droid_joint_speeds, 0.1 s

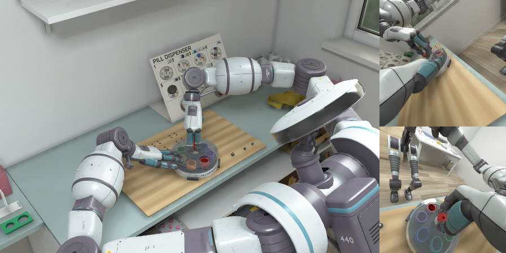R joints 129 37 -90 95 128 -82 -76, 676 -48 109, 0 -1 -100, -66 75 -1, 23, tips 21 36 154, 33 78 155, 9 81 155. L joints 106 54 -68 105 110 -71 -51, 683 155 51, 1 -5 -100, 10 99 -5, 35, tips 72 -128 92, 37 -177 119, 6 -190 125. Torso joints 277. Base. Camera -297 808 1147, 61 -52 -59, -65 -76 0

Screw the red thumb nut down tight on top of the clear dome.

[0.33, 0.47, -0.32, 0.67, -0.46, 1.28, 1.84, 0.93, 0.000, 0.000, 0.000, 0.000, 0.000, 0.000, 0.000, 0.000, 0.000, 0.04, 0.02, 0.03, 0.03, 0.02, -0.03, 0.02, 0.83, 0.000, 0.000, 0.000, 0.000, 0.000, 0.000, 0.000, 0.000, 0.000, -0.028, 0.000, 0.000, 0.00]
